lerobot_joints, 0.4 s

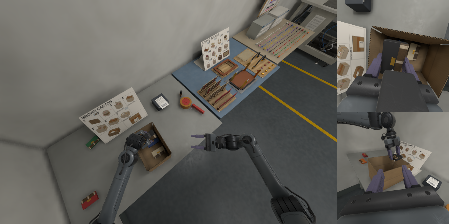R joints 6 35 -17 82 -73 28 159, 389 -143 309, 8 98 -16, 94 -2 34, 50. L joints -10 2 -14 108 -5 -77 -38, 432 136 233, 34 -11 -93, -81 -55 -23, 57. Torso joints 746. Base. Head 0 63. Camera 223 0 1019, 45 0 -89, 0 -100 0
{"right_j1.pos": 5.5, "right_j2.pos": 35.5, "right_j3.pos": -17.3, "right_j4.pos": 81.8, "right_j5.pos": -72.7, "right_j6.pos": 28.3, "right_j7.pos": 159.1, "right_grip.pos": 53, "left_j1.pos": -9.9, "left_j2.pos": 2.4, "left_j3.pos": -13.8, "left_j4.pos": 107.9, "left_j5.pos": -5.3, "left_j6.pos": -76.6, "left_j7.pos": -38.5, "left_grip.pos": 61, "t1.pos": 746.0, "forward.pos": 0.0, "left.pos": 0.0, "turn_left.pos": 0.0, "pan.pos": -0.1, "tilt.pos": 63.1}

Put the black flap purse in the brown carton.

{"right_j1.pos": 5.5, "right_j2.pos": 35.5, "right_j3.pos": -17.3, "right_j4.pos": 81.8, "right_j5.pos": -72.7, "right_j6.pos": 28.3, "right_j7.pos": 159.1, "right_grip.pos": 53, "left_j1.pos": 2.0, "left_j2.pos": 0.3, "left_j3.pos": -16.3, "left_j4.pos": 83.4, "left_j5.pos": -4.4, "left_j6.pos": -78.9, "left_j7.pos": -37.2, "left_grip.pos": 57, "t1.pos": 746.0, "forward.pos": 0.1, "left.pos": -0.2, "turn_left.pos": 0.0, "pan.pos": 0.0, "tilt.pos": 63.1}
